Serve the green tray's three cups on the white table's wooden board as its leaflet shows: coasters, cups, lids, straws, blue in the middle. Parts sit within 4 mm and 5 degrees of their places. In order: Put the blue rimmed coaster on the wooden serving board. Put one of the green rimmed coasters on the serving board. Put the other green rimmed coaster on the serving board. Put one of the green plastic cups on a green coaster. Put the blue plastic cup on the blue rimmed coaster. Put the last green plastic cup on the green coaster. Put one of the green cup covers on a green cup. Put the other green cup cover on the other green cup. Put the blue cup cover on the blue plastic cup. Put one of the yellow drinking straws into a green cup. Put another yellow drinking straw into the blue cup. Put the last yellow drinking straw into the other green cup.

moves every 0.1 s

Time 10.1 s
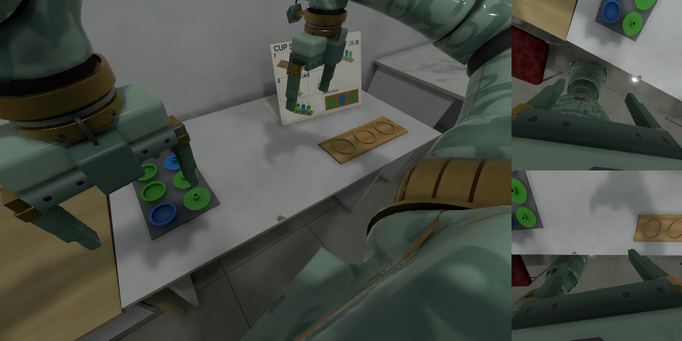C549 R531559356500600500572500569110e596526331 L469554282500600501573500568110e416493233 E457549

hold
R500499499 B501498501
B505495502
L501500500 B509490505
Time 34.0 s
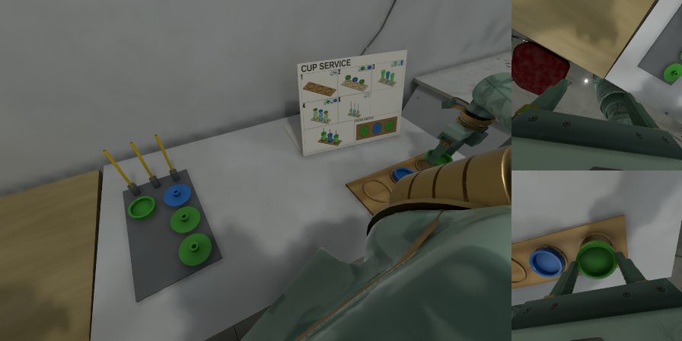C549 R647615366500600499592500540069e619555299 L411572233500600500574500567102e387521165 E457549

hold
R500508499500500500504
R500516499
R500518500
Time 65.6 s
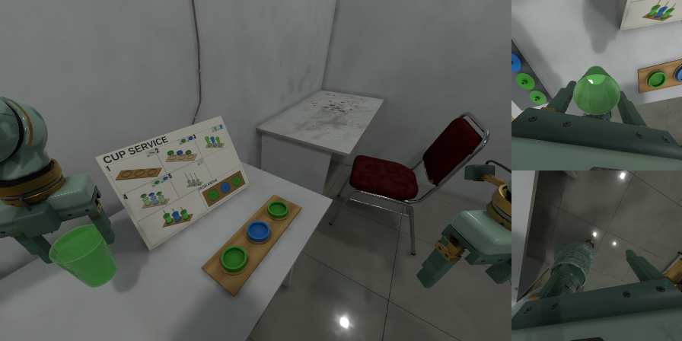C535 R579579289500600500600500506102e637546252 L427578301499600499590501543074e373526252 E495535

hold
hold
hold
hold
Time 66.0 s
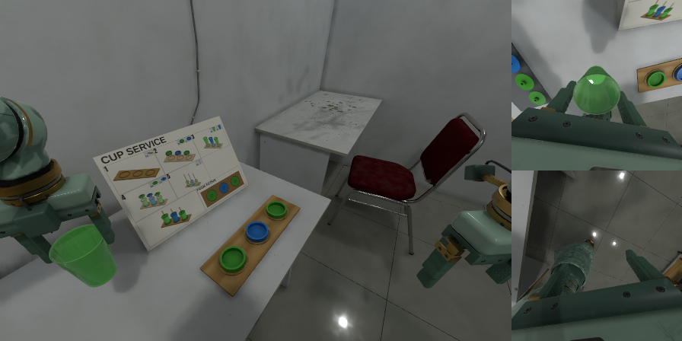C535 R580579289500600500600500506102e638546252 L427579301500600500590501543074e374526253 E495535

L509503504
L519506508
L532510514
L542514519
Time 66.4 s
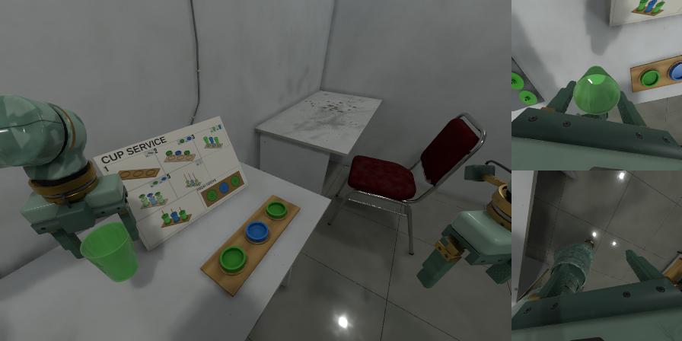C535 R580579289500600500600500506102e638546252 L437582306499600499590501543074e379525261 E495535

L546516522501499499500
L547516522
L547516521
L548517521501499500500
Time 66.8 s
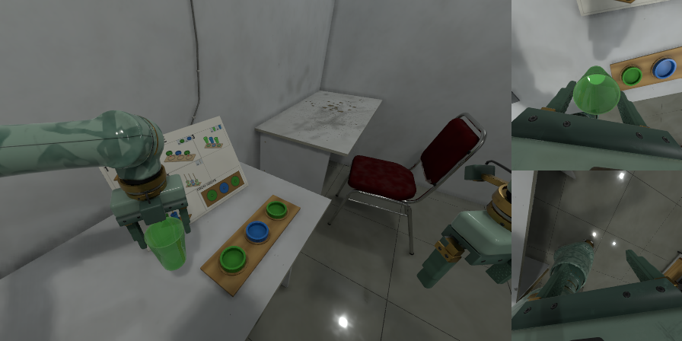C535 R580579289500600500600500506102e638546252 L455589315500600499590500544074e395526278 E495535

L548517521
L547516521
L544515520
L539513518501499499500
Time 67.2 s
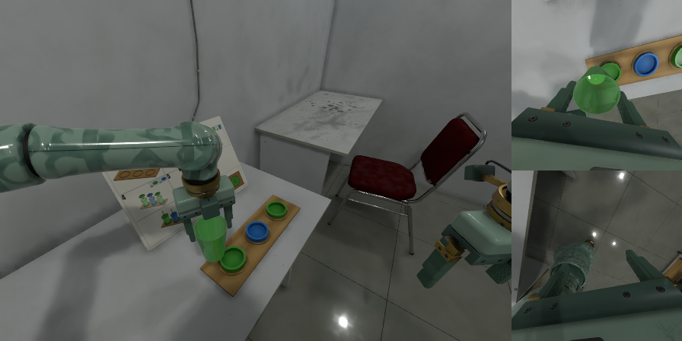C535 R580579289500600500600500506102e638546252 L478597326499600499589501545074e414530290 E495535

L528509513
L517506507
L508505503
L502506501
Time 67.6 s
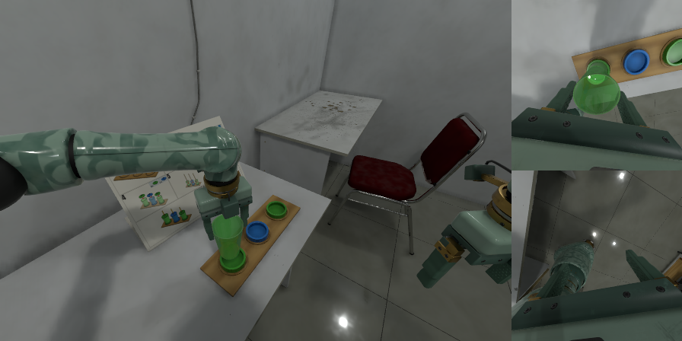C535 R580579289500600500600500506102e638546252 L485600329500600500589500545074e423532293 E495535

hold
L499502500
hold
hold
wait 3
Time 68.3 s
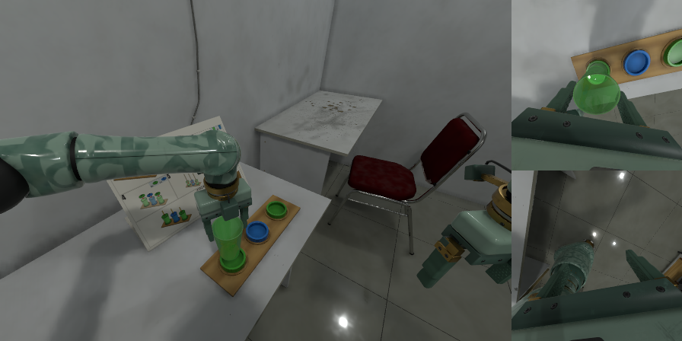C535 R580579289500600500600500506102e638546252 L484602329500600500589500545074e423533294 E495535

L501498499
hold
hold
hold
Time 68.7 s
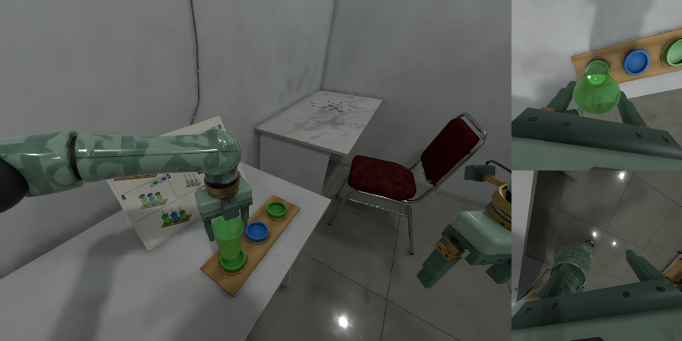C535 R580579289500600500600500506102e638546252 L485601329500600500589500545074e423533294 E495535

L501507501
L502514502
L502515501
L502513500
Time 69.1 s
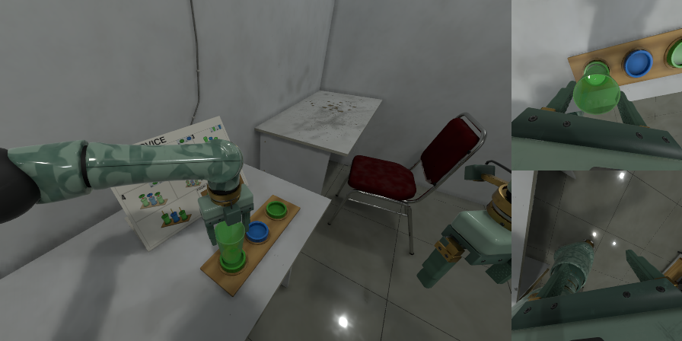C535 R580579289500600500600500506102e638546252 L485606329500600500589500545074e424536294 E495535

L501512500500500500500
L500511499
L500510499
L500508500
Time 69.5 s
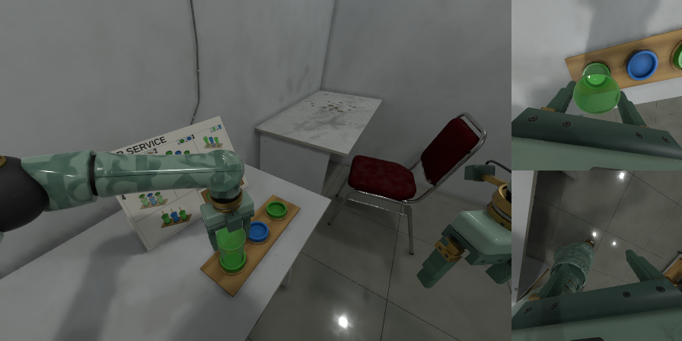C535 R580579289500600500600500506102e638546252 L486612329500600500589500545074e425540294 E495535

L500504500
hold
hold
L500500499500500500516
hold
